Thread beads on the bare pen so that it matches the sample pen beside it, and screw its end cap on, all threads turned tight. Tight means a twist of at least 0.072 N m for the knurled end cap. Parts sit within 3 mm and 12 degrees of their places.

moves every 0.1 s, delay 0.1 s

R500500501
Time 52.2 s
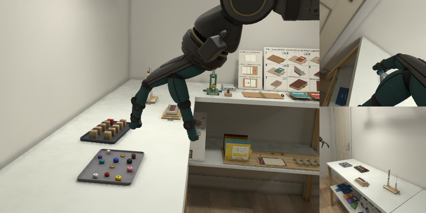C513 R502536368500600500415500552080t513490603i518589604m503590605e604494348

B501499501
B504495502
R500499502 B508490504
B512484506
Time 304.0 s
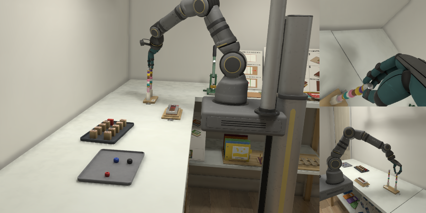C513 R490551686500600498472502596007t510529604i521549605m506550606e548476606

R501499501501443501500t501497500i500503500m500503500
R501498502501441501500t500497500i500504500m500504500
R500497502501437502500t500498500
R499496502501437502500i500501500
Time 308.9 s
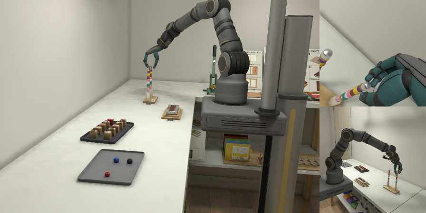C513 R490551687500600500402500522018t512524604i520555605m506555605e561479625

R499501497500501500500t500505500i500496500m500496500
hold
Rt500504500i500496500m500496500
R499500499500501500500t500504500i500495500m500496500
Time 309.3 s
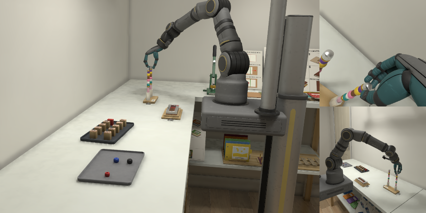C513 R490551686500600500403500523010t512528604i520551605m506551605e561479624

R500499500500503500500t500504500m500496500
R501499500500509500500t500499500i500495500m500495500
R503499500500518500500t501504498i500499499m500499499
R502500499500532499500t501511496i499496498m499497498
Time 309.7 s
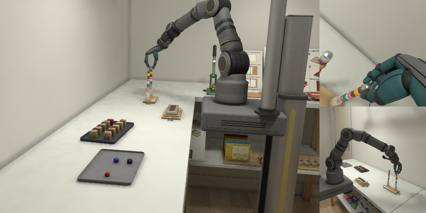C513 R490551686500600499406500534007t512528604i520548605m506548605e561478622

R502501499500546499500t502518494i498495498m499496497
R500500499500554500500i498494497m499494497
R499499500501557500500t503514495i498493497m500493496
R498499500501559501500m500491496
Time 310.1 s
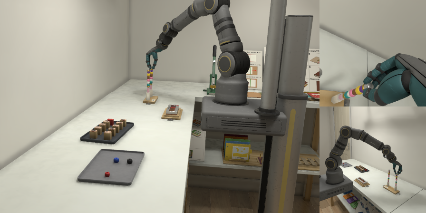C513 R491551686501600498433502574004t509532603i520548605m505550605e556475613

R498498501501561500500t506512496
R498497501502552500500t508513496
R498497501503534500500
hold
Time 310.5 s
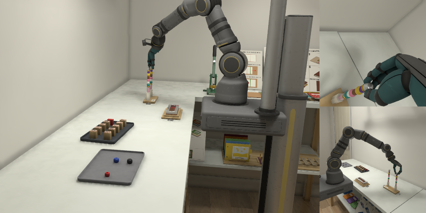C513 R490551686500600498483502599003t509532604i520548605m505549605e546477606

hold
hold
Rt508513495
Rt508512495
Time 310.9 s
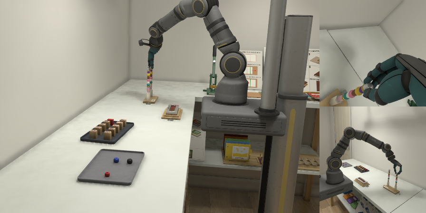C513 R490551686500600500489500599004t510532604i520548605m505549605e545477605

Rt504506498i499497499m500496498
R501499501t499500500i500501500m500501500
R501499501499487500500t499499500
R501500500499468499500t500498500i500502500m500501500
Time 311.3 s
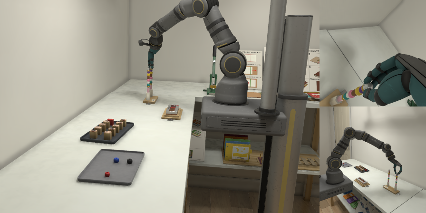C513 R490551686500600500486500599007t509531604i520550605m505551606e545477605

R502500500499451499500t501498500i500502500m500502500
R501500501500443500500t501497500i500503500m500503500
R501498502501440501500t500497500i500504500m500504500
R500498502501437502500i500503500m500502500
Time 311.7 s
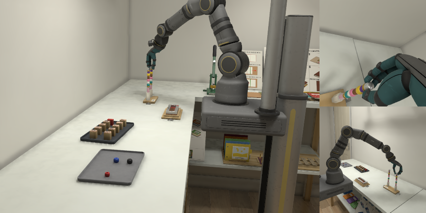C513 R491552686502600498430503571013t510527604i520553605m505554605e555475612

R500497502501434502500t501497500i500501500
R499496502501446503500t502497500
R498496502501465504500
Rt502499501
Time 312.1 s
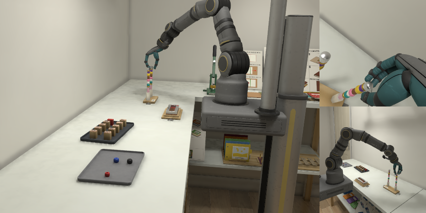C513 R491551687501600500403501525017t511524604i520554605m505555605e561478623

R499499500i500501501
hold
Rt501500500
Rt501502500i500498500m500498500
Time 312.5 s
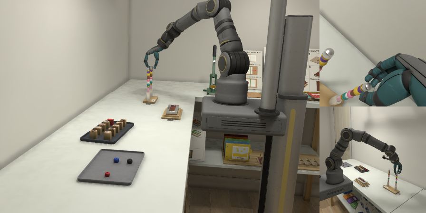C513 R491551687500600500402500522017t512524605i520555606m505555605e561479624

Rt500506500i500493500m500495500
Rm500494500
R500499499499501499500t500506500i500493500m500494500
Rt500502500i500494500m500494500
Rt500500499i500498499m500494499
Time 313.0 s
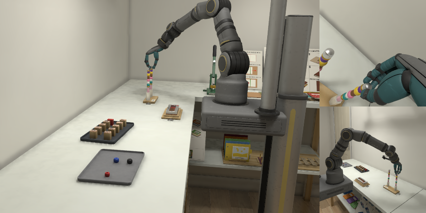C513 R491551687500600500403500523007t512529605i521549606m505549606e561479624

R500500500500502500500t501507498i499495498m500498499
R500500500500507500500t502514495i498493497m500497497
R500500499500514500500t502516495m499496497
R500500499500528500500
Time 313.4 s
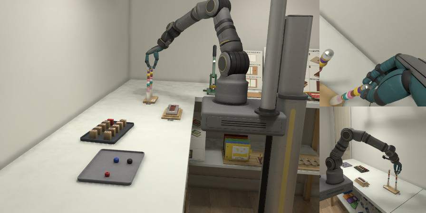C513 R491551687500600499404501527005t512530605i521547606m506547605e561478623

R500500499500542499500t501513496i498492497
R499500499500553499500t502512496
R498499499501558500500t503513496i498491497m500493497
R498499499501560501500t505516494m500492496
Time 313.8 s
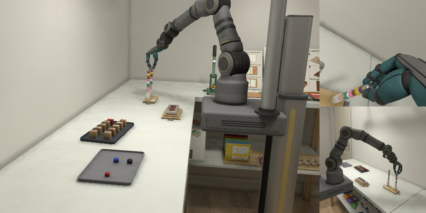C513 R491551686502600498430503571003t509531604i520546605m505548605e556475614

R497499500502562501500t507516494i498492497m500491496
R498498501502555500500
R499497502503538499500t510514495m500489495
Rt511514495m499487493
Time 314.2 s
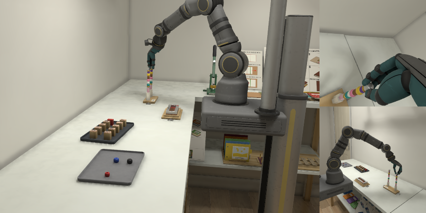C513 R490551686500600498477502597001t507533603i521544605m505551606e546477606

hold
R501498501501503500500
hold
hold
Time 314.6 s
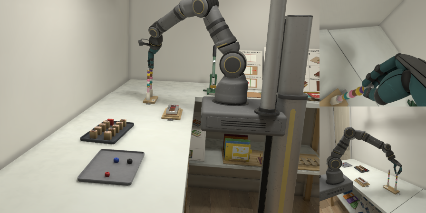C513 R490551686500600500489500599001t510533604i520542604m504550606e545477605

hold
Rt504508497i499498499m501493497
R502499502500496500500t500501500i500499500m500499500
R502500502499479500500t500499500i500501500m500501500
R502500501499460500500t500499500i500502500m499501500
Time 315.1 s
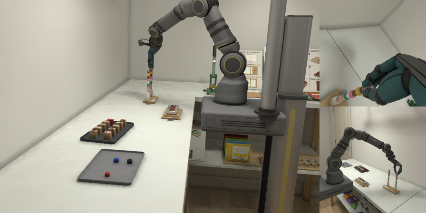C513 R490551686500600500486500599002t509531604i520542604m504551606e546477606

R502500501499447500500t501498500i500503500m500502499
R502499502501441500500i500504500m500502499
R501498502501439500500t502494500i501511500m500505499
R500498503501435501500i500512500m501505499
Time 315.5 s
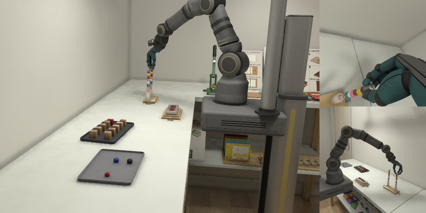C513 R491552686502600498437503578007t510529604i520545604m504554605e556475613

R499497503501437502500t502496500i500512501m501502500
R498496502501453504500i499505501m501499500
R499496501501472504500i499500501
R499497500i500497500m501498500
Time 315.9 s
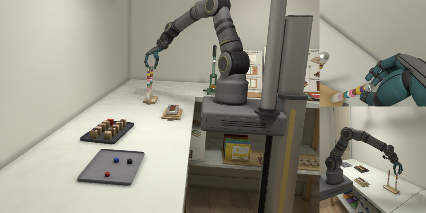C513 R491551687502600500404502528019t512525604i520557605m505556605e561479624

hold
hold
hold
R500500501t501502500i500498500m500497500
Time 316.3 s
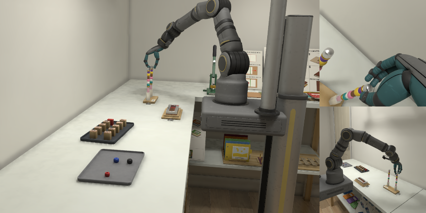C513 R491551687500600500402500522017t512525604i520555605m506555605e561479625

R501500502499501500500t501503500i500496500m500495500
hold
Rt500503500i500496500m500495500
R500500500500501500500t500503500i500496500m500495500
R500500500500503500500i500496500m500495500
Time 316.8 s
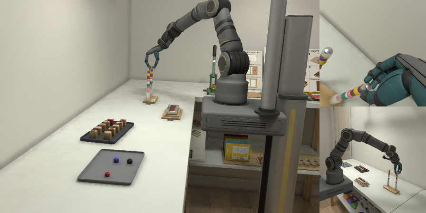C513 R491551687500600499403500523008t513528604i520550605m506548605e561479625

R499500498500509500500t500498500m500499500
R499500496500518500500t500505498i499498499m500498498
R499500496500533499500t501512496i498496498m499496497
R499500497500546499500t502517494i498495497m499493496
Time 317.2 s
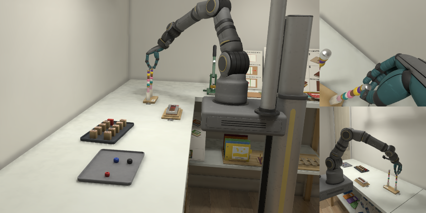C513 R491551687500600499406500534006t513528604i520548605m506547605e560477621

R498500498500554500500t502515495i499494498
R498499499501557500500t503513496
R498499499501559501500t505512496
R497498500501561500500t505512496i498491497
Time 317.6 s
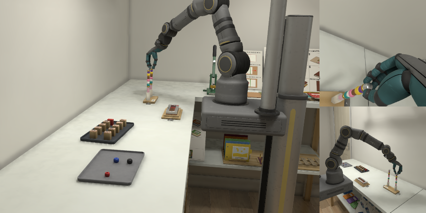C513 R491551686501600497446503584002t510532603i521549605m505546604e554475611

R498497501502552500500m500494498
R498497502503534500500
Rt508511496
R499498501
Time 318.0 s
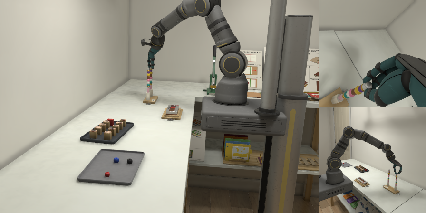C513 R490551686500600499485501599001t509533603i521549605m505545604e545477605

hold
Rt509511496i497490496
hold
Rt504505499i498495499m500497499
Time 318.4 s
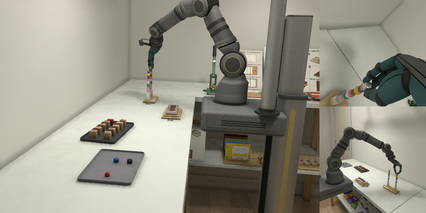C513 R490551686500600500488500599002t511532603i522549605m505545605e545477605

R499499500t499500500i500501500m500500499
R499499500500487500500t498499500m500501500
R499500500499468500500i500502500m500502500
R500500500499451500500t500498500i500502500m500502500
R501500501500443500500t500497500i500503500m500504500
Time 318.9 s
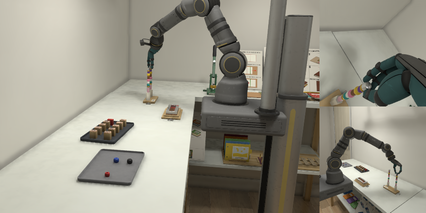C513 R490551686500600498470502595006t509530603i522552606m505547605e550476608

R501499502501440500500t501494500i499504499m500508500
R500498502502438501500t502496500i498503499m500509500
R500497502501434502500t503497501i499501500m500505501
R499496502501446503500t502498501i499500500
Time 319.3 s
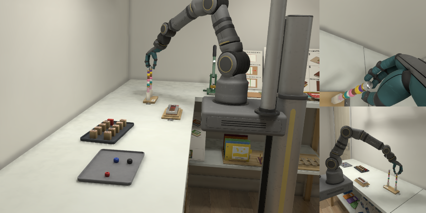C513 R490552686503600499418503558016t511526603i521555605m505555605e559476618

R499497502500465504500m500499500
hold
hold
hold
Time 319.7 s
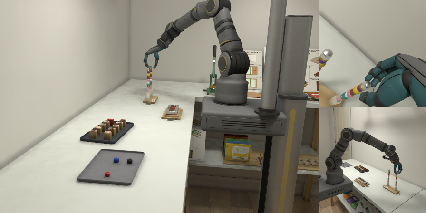C513 R490551687500600500403500522018t512524604i520555605m505555605e561479625

hold
R498500498t501501500
R498500497500501499500t501505500i500496500m500496500
hold
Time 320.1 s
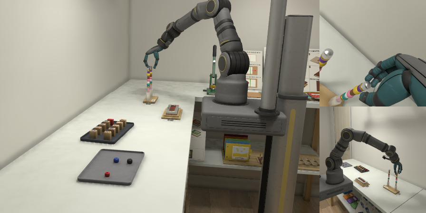C513 R490551687500600500402500522016t513525604i520554605m505554605e561479625

Rt500505500i500496500m500496500
R499500499500501500500t500504500i500496500m500495500
R500499500500502500500t500504500i500496500
R501499500500509500500t500499500i500495500m500499500
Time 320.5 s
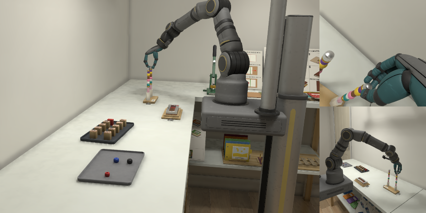C513 R490551686500600499403500523007t513529605i520550605m505549606e561479624

R503499500500518500500t500502500i500499500m500499500
R502500500500533500500t501509497i499498499m500497498
R501501499500546499500t501515495i499497498m500494497
R499500499500554499500t502513495i499496498
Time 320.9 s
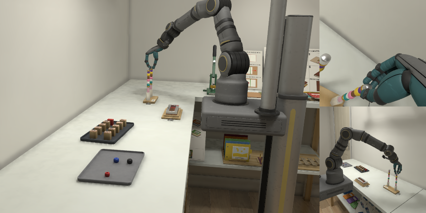C513 R491551686501600499410501544006t512530605i520549605m505549605e559476618

R498499499501557500500t502512496i499494498m499493497
R498499500501559501500t504513495m499491496
R498499501502561501500t506515495i498494498m499490496
R498498502502552500500
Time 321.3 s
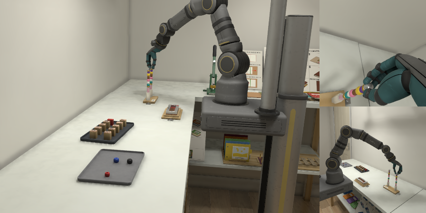C513 R490551686500600497460503592004t509532604i521548605m505550605e551475608

R499497502503534499500
Rt506513495m500489495
hold
hold
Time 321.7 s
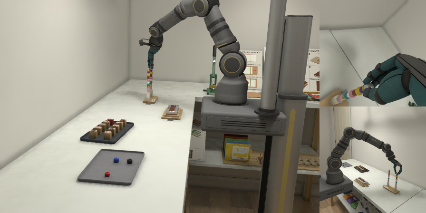C513 R490551686500600500488500599004t510532604i520548605m506550606e545477605

R500499500500501500500
hold
Rt507513495
R500499500500500500500t503507498i499497499m499495498
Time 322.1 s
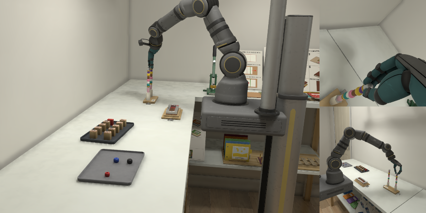C513 R490551686500600500489500599004t511532604i520548605m506550606e545477605

R500499500500499500500t499500500i500501500m500501500
R501499500500487500500t500499500
R501500500499468500500t500498500i500502500m500502500
R501500500499451500500t501498500i500502500m500502500
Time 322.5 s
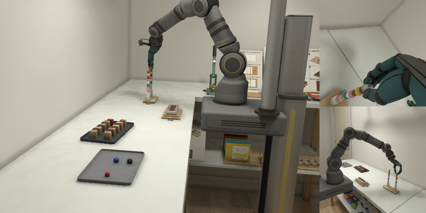C513 R490551686500600500482501598007t510530604i520549605m506552606e547476606

R501500501500444500500t501497500i500503500m500503500
R501499502501442501500t502495500i500506500m500504499
R501498502501439501500i500504500m500502499
R500497502501435502500m499500499
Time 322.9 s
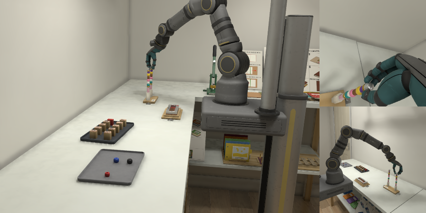C513 R491552686502600498431503572015t511527604i520553605m506555605e557475615

R499496502501444503500t501498500
R498496502500463504500
hold
hold
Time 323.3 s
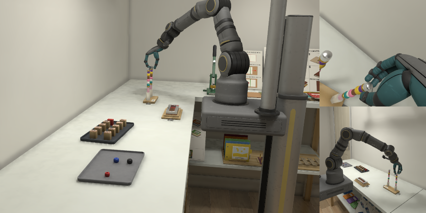C513 R490551687501600500403501523018t512524604i520555605m505555605e561479624

hold
hold
hold
Rt500504500i500496500m500496500
R500500499501501500500
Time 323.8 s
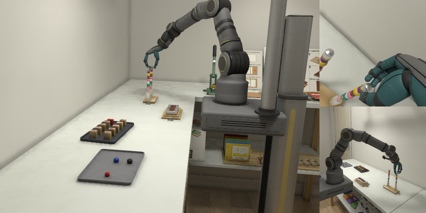C513 R490551687500600500402500522018t512524604i520555605m505555605e561479625

Rt500504500i500496500m500496500
Rt500504500i500496500m500496500
R500500500500501500500t500504500i500496500m500496500
R500500500500502500500t500504500i500495500m500496500
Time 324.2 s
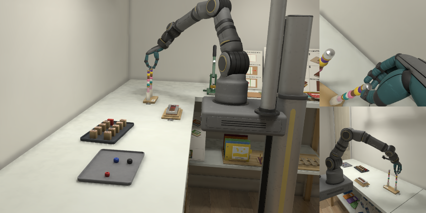C513 R491551686500600500403500523008t512529604i520550605m505550605e561479624

R500500500500509500500t500501500i500499500m501500500
R500500499500518500500t501507498i499497499m500498499
R500500499500533499500t502513495i498495497m500495497
R500500499500546499500t502516494i498493497m499493496
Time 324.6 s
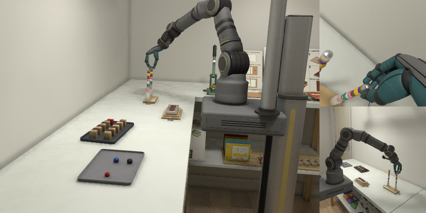C513 R491551686501600500408501539005t512530604i520548605m505549605e561477621

R499500499500554500500
R498499500500557501500i499492498m499492497
R498499500501559501500t505514495
R498499501501561501500t507514495i498494498m500490496
